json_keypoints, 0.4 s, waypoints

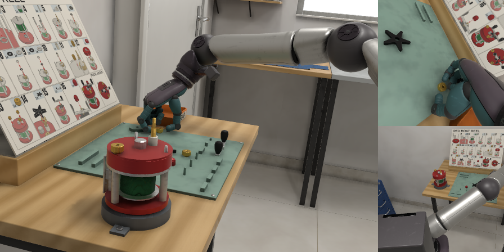R 553 -471 -2, 0 -1 -100, 94 33 0, 17, tips 17 24 106, 17 70 107, 7 43 74, -10 40 66, -21 39 59. Base. Camera 588 554 339, -10 -95 -29, -99 8 8
{"arm": {"points": [553.3, -470.3, 117.6, 535.4, -477.1, -2.3, 570.7, -464.9, -2.5], "thumb": [16.8, 24.2, 106.0], "index": [16.9, 69.9, 107.4], "middle": [6.6, 43.2, 74.4], "ring": [-10.1, 39.8, 66.4], "little": [-21.3, 39.3, 59.2]}, "base": [0.0, 0.0, 0.000]}

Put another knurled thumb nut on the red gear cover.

{"arm": {"points": [552.4, -470.9, 117.6, 539.6, -475.6, -2.5, 566.5, -466.3, -2.3], "thumb": [17.8, 29.2, 106.0], "index": [17.6, 61.4, 107.4], "middle": [6.6, 43.2, 74.5], "ring": [-10.2, 39.8, 66.5], "little": [-21.0, 39.4, 59.1]}, "base": [0.0, 0.1, 0.001]}
